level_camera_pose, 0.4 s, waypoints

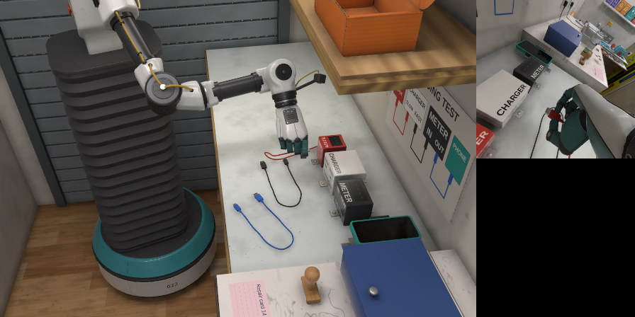R 141 794 985, 13 99 2, 13 1 -99, 5, tips 18 33 106, 19 59 108, 6 45 62, -10 44 55, -22 42 51. Base. Camera 907, -2 63 77, 100 4 0
R535698496513599502513501401005t500500500i500500500m500500500r500500500l500500500 B500500500

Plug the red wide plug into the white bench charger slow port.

R535698496512599502512501401000t501507496i501492496m500499500l501500500 B500500498
